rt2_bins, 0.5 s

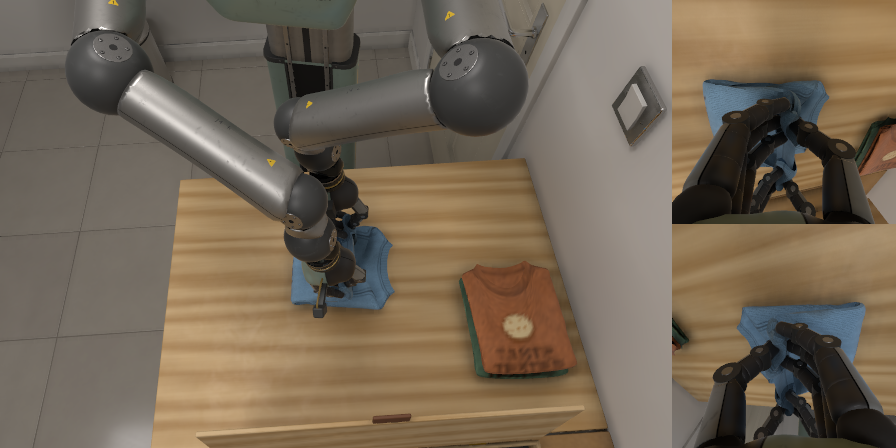R 478 163 85, -9 17 -98, 7 -98 -17, 5, tips 0 -14 145, 23 0 146, 0 9 147, -23 0 146. L 353 152 85, 6 19 -98, -9 98 19, 5, tips 0 14 145, 23 -3 146, 0 -9 147, -23 0 146. Base. Camera 791 221 925, -46 -9 -88, -16 99 -2

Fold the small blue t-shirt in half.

0 126 150 101 136 129 129 255 128 128 128 128 128 128 128 128 128 128 128 128 125 149 102 136 130 128 255 128 128 128 128 128 128 128 128 128 128 128 128 128 128 128
